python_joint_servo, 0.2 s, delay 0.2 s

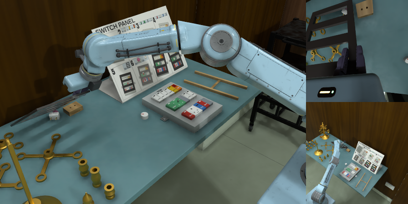R joints -12 62 43 47 144 -66 67, 764 330 968, 46 13 -88, 2 -99 -14, 20. Torso joints 483. Camera 52 750 1475, 57 -60 -57, -73 -69 0
arm.servo_j([-0.209, 1.090, 0.756, 0.822, 2.520, -1.145, 1.175])
arm.gripper.move(0.020)
torso.move(0.483)

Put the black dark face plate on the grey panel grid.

arm.servo_j([-0.161, 0.959, 0.725, 1.116, 2.463, -1.007, 1.293])
arm.gripper.move(0.009)
